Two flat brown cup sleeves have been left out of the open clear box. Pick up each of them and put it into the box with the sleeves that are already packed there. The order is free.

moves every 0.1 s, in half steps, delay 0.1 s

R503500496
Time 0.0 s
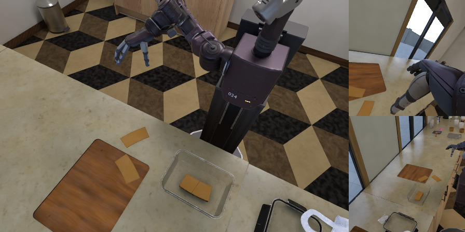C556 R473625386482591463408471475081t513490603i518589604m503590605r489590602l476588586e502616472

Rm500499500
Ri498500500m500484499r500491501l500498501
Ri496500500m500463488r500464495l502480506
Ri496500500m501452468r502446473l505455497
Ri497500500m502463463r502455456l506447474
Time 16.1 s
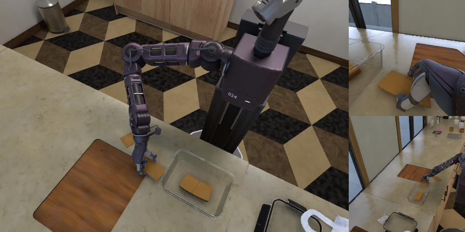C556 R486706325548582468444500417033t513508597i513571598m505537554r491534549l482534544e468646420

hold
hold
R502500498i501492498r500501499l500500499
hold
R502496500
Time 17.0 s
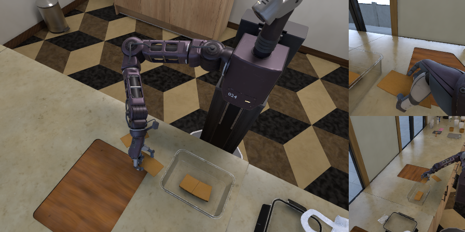C556 R484697326548582468444501417034t513508597i513570597m505538553r492536547l481535543e468642423

R517414494488498496500
R532418488477496493500
R553432479471496492500
R573448472471496492500
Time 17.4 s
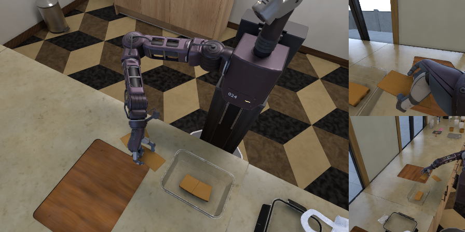C556 R487680325550578463445495416034t513508597i513570597m505538553r492536547l481535543e469639427

R588472466479494495500
R595490461484494498500e494522447
R595506459494494499500e494526430
R595518459504496503500e496530417
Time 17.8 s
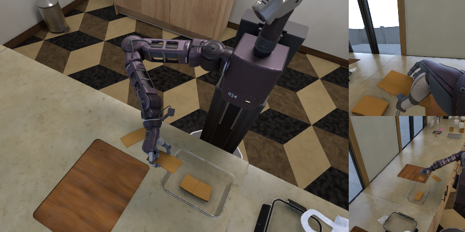C556 R504673318554569453448484416034t513508597i513570597m505538553r492536547l481535543e468641421

R593526459515496506500
R591532460523496511500
R578534465527496512500
R565534471527496512500
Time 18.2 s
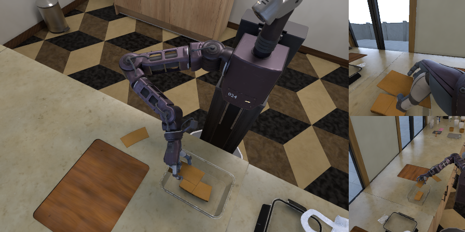C556 R522678310553575460451489414034t513508597i513570597m505538553r492536547l481535543e468647401

R547528481521496509500
R534520487515498506500
R519510495
R508502497504500501500
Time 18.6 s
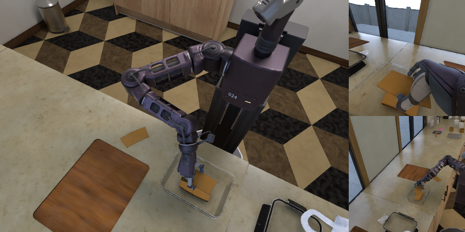C556 R533685306549583474453499411034t513508597i513570597m505538553r492536547l481535543e472649385

R502500500
hold
hold
R502516500e500502502
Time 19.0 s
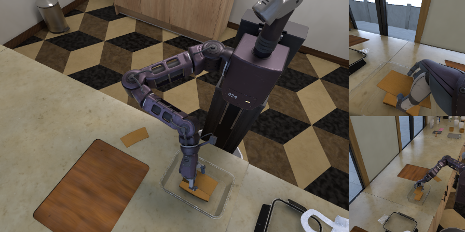C556 R533685306548584475453501412034t513508597i513570597m505538553r492536547l481535543e473649383

R502534502t501508499i500493499r500501500
R500550502498498500500
R500560502
R502562502
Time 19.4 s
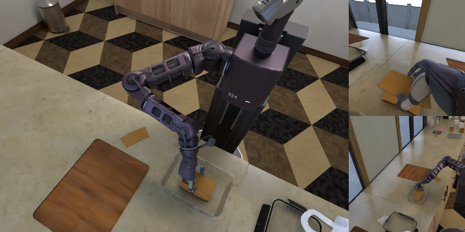C556 R533691306549584475454501411034t513508597i513570597m505538553r492536547l481535543e473651384

R504554503
R502542500
R502530500
R502518500
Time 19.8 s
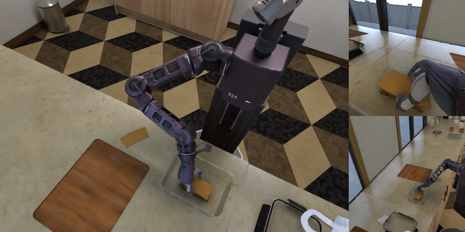C556 R533702306549584475454500411034t514508597i512570597m505538553r492536547l482535543e475659386

R502512500
hold
hold
R502500500t500506499i501495499
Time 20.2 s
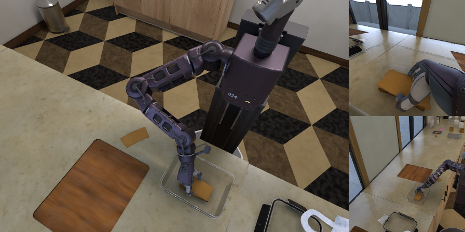C556 R533705306549584475454500411034t514508597i513570597m505538553r492536547l482535543e475660386

R502496500t500502500i500498500
R502490500t500499501i500501501e496486497
R502480500t500498502i500501502
R499464504
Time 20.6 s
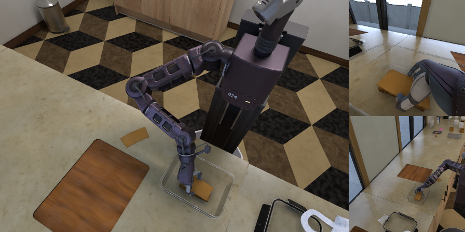C556 R533704306549584475454500411034t514508597i513571598m505538553r492536547l482535543e475659386

R495450507t500498501i500502501m500499504r500498502l500499503
R486438512492492501500t499498500i500503500m500500505r500499502
R479436519482486499500t499498499m500500505r500498506l501498505
R469438530474480498500t499498499i500503499m500500505r500500504l501499502
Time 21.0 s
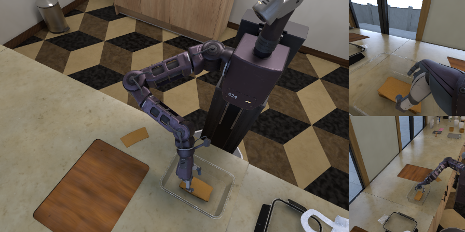C556 R531693308550583474457497410038t513505598i513573599m505537556r492535549l481534545e472654388

R458440538470476500500m500499504r500499503
R449450547467474501500i500501500m500499504r500500502l500500501
R444460551469476502500t500499500
R456476540477482503500r500500502
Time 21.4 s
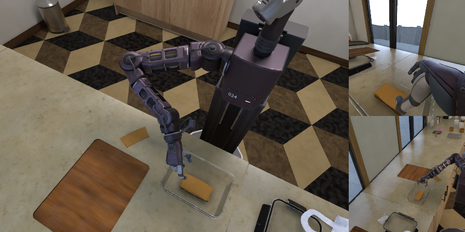C556 R521682316554576465473477407040t513504598i513576598m505536561r492534553l482533547e468647406

R470486526488488502500l500500501
R479494519493490503500l500500501
R481496518493492503500r500500501l500500501
R479496519492492503500l500500501
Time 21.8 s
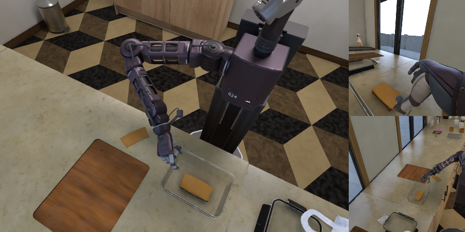C556 R514679322556574463482468407040t513503598i513575599m505536562r492534555l482533548e468641418

R483498520493490503500l501500501
R481496518493492503500
R478496515493494505500e501444506
R475498519493494505500e505458509
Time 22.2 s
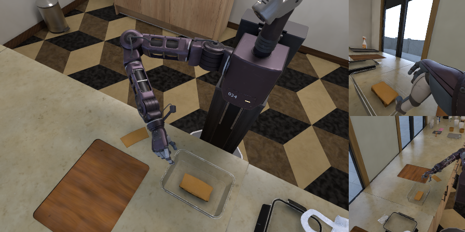C556 R510678326557573462487462408040t513503598i513575599m505536562r492534555l482533549e468634422

R478502523495490505500e503478519
R478504523497492506500e506498525
R479504521499492506500
R477504519497492506500
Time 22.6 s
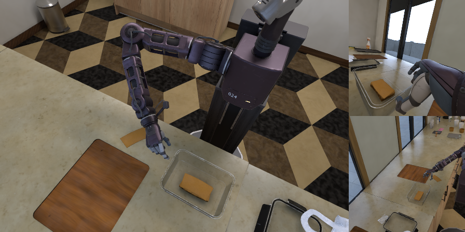C556 R504678330556574462494458409040t513503598i513575599m505536562r492534555l482533550e469629425

R473502522497490506500
R454508540498482512500
R433518559503476521500
R424528566511472524500
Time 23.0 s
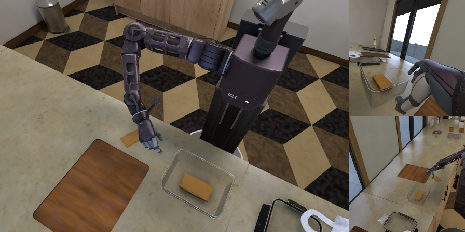C556 R496679337555577466506456410040t513503598i513575599m505536562r492534555l482533550e470632432

R426534562517472525500
R432538555521474525500
R439540548523476523500
R447542543525474522500
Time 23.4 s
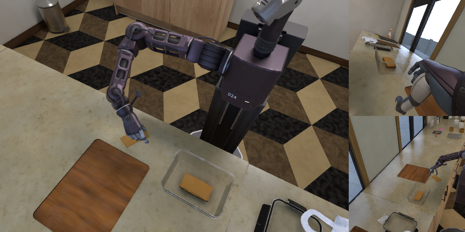C556 R481687350546588485528470409040t513503598i513575599m505536562r492534555l482533550e471635436

R452544538527474522500
R462544529526478518500
R469542522522482515500
R477536517518484513500
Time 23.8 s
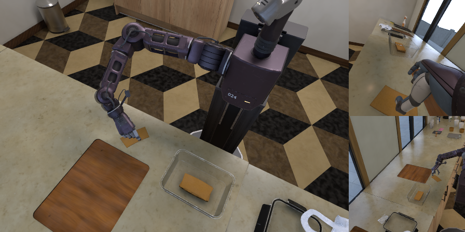C556 R471696358534594508546491412040t513503598i513575599m505536562r492534555l482533550e469631429

R486526512515488508500
R495514505
Re498526512
R502498500500500502500
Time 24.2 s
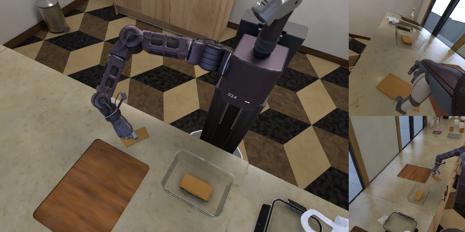C556 R468701361529594518552500415040t513503598i513575599m505536562r492534555l482533550e468629422

hold
R502498498
hold
R502506498
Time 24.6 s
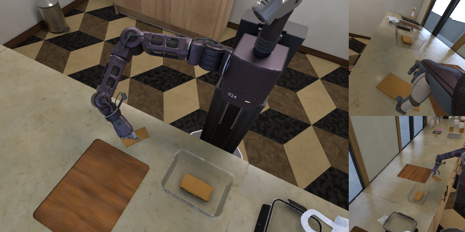C556 R467701361528594518552501415040t513503598i513575599m505536562r492534555l482533550e468632424

R504518501
R504528499
R502532498500498500500
R502530498
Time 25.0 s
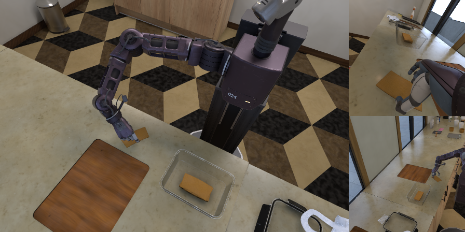C556 R468706361529594518552501415040t513503598i513575599m505536562r492534555l482533550e468633423

R502524500
R502518500
R502510500
R502508500
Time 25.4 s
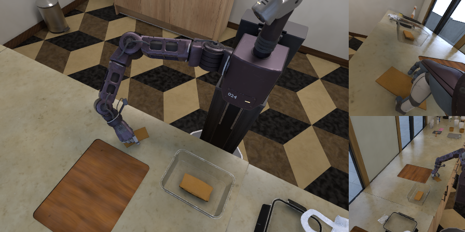C556 R468710361529594518553500415040t513503597i513575599m505536562r492534555l482533550e467634420

R502508500502500500500t499500500i499501500
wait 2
Rt499503499i499499500
Rt499506500i500495500m500500499r500500499
R502506500t499510500i500491499m500500497r500500497l500500498
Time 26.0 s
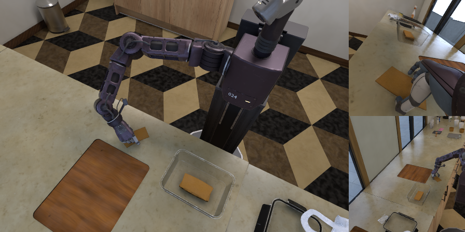C556 R468710361528594518553501415040t513503597i513575598m505536562r492534555l482533550e467635420

Rt500511500i501488499
Ri500490499m500500497
Rt499509499m500500497r500500498l501500498
R504502501r500500498
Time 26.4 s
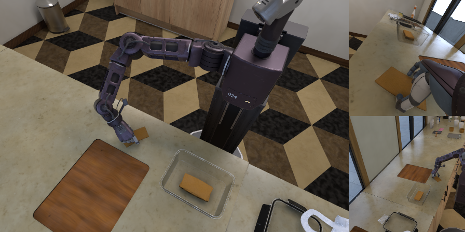C556 R468710361528594519553501415033t514507597i513569597m505536559r492534553l482533548e467635420

R502498500i500494499m500500497r500500498l500500498
R502490500r500500498l500500498
R502480500
R504466501m500500498r499500498l500501498
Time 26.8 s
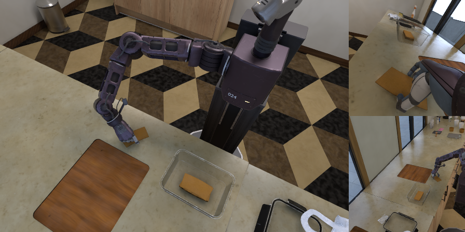C556 R468709361528594519553501415033t513508597i513570597m505537556r492534550l482533545e468634420

R502454500
R502460500
R502478500t501507499i501492498m500501499r500501499l500501499
hold
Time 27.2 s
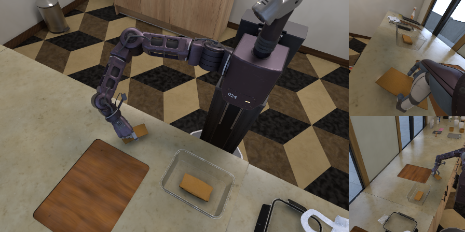C556 R468701361528594519553501415033t513508597i513570597m505537554r491534549l482534544e468633424

hold
hold
R511482494500504500500t500508499m500500499r500501499
R520464485500510498500
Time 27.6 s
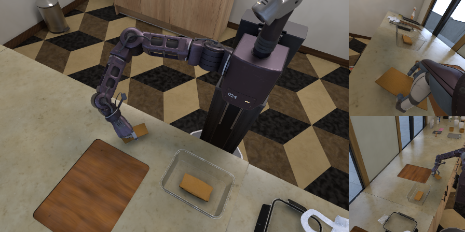C556 R468701361529594519553501415034t514507597i513570597m505537553r492535548l482535543e468633424

R534450473500518498500e504504527
R548446462500526498500e504506527
R561450452500532498500
R571456443498534498500
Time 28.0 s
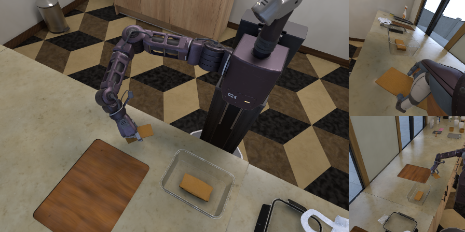C556 R475691354532594515540501408034t513507596i513570597m505537552r492536547l482535543e469633428

R576464438499534496500
R574472438499532496500
R562480450501526496500e496478473
R548488462499518496500e498450469
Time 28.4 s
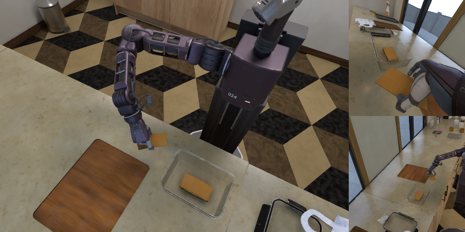C556 R490684342536593506518500402034t513507596i513570597m505537552r492536547l482535543e469631427

R527494478498512498500e502440472
Re504462488
hold
hold
